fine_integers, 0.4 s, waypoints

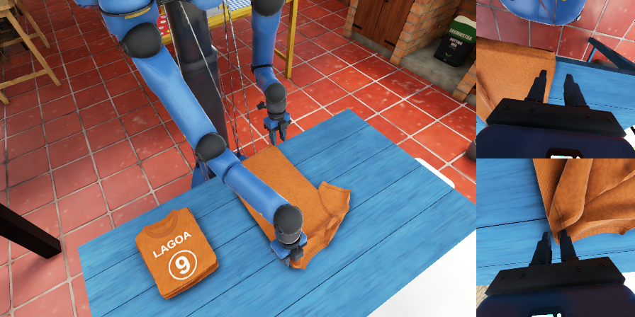R 680 -109 815, 14 0 -99, -4 100 0, 20. L 273 142 833, 14 0 -99, 0 100 0, 36. Base. Camera 863 -331 1676, -56 27 -79, 51 86 -7
68002,-10906,81480,-543,29998,30,2036,27320,14223,83256,-45,30044,51,3600,0,0,0

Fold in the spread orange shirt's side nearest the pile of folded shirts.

67826,-10917,85557,-167,29676,9,2036,27308,14226,83261,-45,30043,50,3600,-11,5,0
